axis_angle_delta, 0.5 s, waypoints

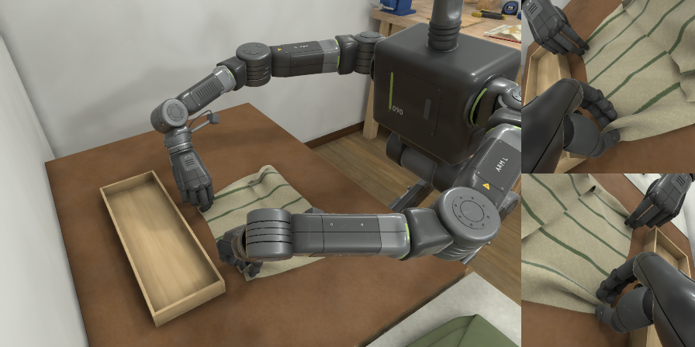R 639 -125 16, 0 1 -100, -1 100 1, 8, tips 15 33 125, 24 55 126, 7 57 126, -10 40 66, -21 39 59. L 635 104 15, 1 0 -100, 0 100 0, 10, tips 15 -36 124, 23 -65 125, 6 -57 126, -10 -40 66, -22 -39 60. Base. Camera 843 542 619, -38 -70 -60, -87 50 -3

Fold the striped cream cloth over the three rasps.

right position: 0.0 0.3 -0.5; rotation: -0.83 0.48 -0.27 0.3; gripper: 0.0; thumb: 0.0 1.0 -0.1; index: 0.0 -0.9 -0.2; middle: 0.0 -0.3 -0.1; ring: 0.0 0.0 -0.1; little: 0.0 0.0 0.0
left position: 0.0 -0.2 -0.5; rotation: 0.59 0.77 0.24 0.3; gripper: 0.2; thumb: 0.1 -0.9 0.0; index: 0.0 0.0 0.0; middle: 0.0 0.1 0.0; ring: 0.0 0.0 0.0; little: 0.0 -0.1 -0.1
base: 0.0 0.0 0.0
